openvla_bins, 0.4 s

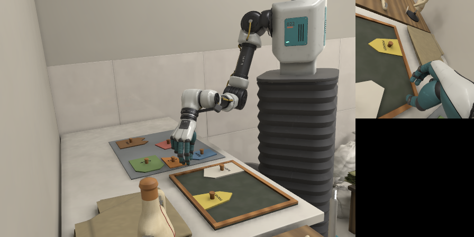R 36 142 1071, 4 97 23, -39 23 -89, 29, tips 15 24 125, 24 69 125, 6 69 125, -10 40 66, -22 39 59. Base. Camera 483, -8 -97 -25

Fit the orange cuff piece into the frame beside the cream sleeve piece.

101 113 197 132 164 133 78 128 128 128 128 128 128 128 128 128 128 128 128 128 128 128 128 128 128
